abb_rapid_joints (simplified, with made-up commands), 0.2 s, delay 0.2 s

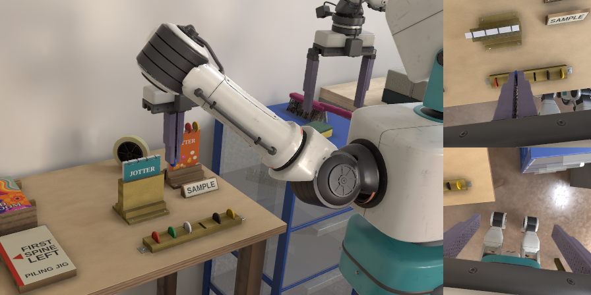R joints 133 9 -96 82 -48 97 -106, 372 14 295, 0 0 -100, 0 -100 0, 128. L joints -23 129 23 100 -55 80 -144, 427 377 175, 0 -1 -100, 24 -97 1, 3. Torso joints 270. Base. Camera -583 712 671, 84 -37 -40, -38 -92 8
T_ROB_R: MoveAbsJ [133.3,8.5,-95.9,82.3,-47.7,96.6,-105.9], v10, fine, tool0;
T_ROB_R: g_MoveTo 128.0;
T_ROB_L: MoveAbsJ [-22.8,129.0,23.1,99.6,-54.9,79.9,-144.1], v10, fine, tool0;
T_ROB_L: g_MoveTo 3.4;
Set_torso [270.1];
Set_base [0.0,0.0,0.0];

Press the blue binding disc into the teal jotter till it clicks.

T_ROB_L: MoveAbsJ [-31.4,132.3,25.9,77.1,-52.7,86.4,-159.3], v500, fine, tool0;
T_ROB_L: g_MoveTo 0.0;
Set_base [-0.3,0.0,0.0];
